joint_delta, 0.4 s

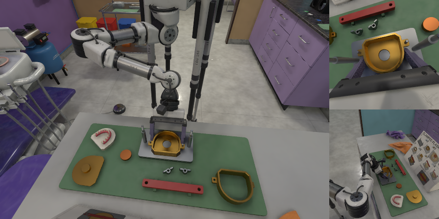R joints 38 96 -98 134 54 -75 -94, 668 204 39, 55 17 -82, 30 -95 0, 104. Torso joints 631. Base. Camera 965 336 565, -61 -29 -74, -41 91 -1

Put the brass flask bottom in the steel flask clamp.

R501501502502502499500506 B500500500
